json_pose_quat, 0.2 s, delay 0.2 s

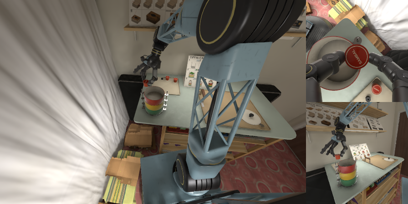R 604 129 265, -22 38 -90, 89 46 -2, 39, tips 0 -33 175, 30 121 159, 0 29 177, -30 119 161. Base. Camera 18 190 697, 66 -12 -74, -18 -98 0
{"arm": {"position": [0.604, 0.129, 0.265], "rotation": [0.197, -0.510, -0.830, -0.110], "gripper": 0.039, "thumb": [0.000, -0.033, 0.175], "index": [0.030, 0.121, 0.159], "middle": [0.000, 0.029, 0.177], "ring": [-0.030, 0.119, 0.161]}, "base": [0.000, 0.000, 0.000]}

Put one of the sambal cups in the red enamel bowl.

{"arm": {"position": [0.545, 0.112, 0.226], "rotation": [0.201, -0.511, -0.829, -0.108], "gripper": 0.024, "thumb": [0.000, -0.025, 0.174], "index": [0.030, 0.122, 0.159], "middle": [0.000, 0.018, 0.174], "ring": [-0.030, 0.120, 0.160]}}
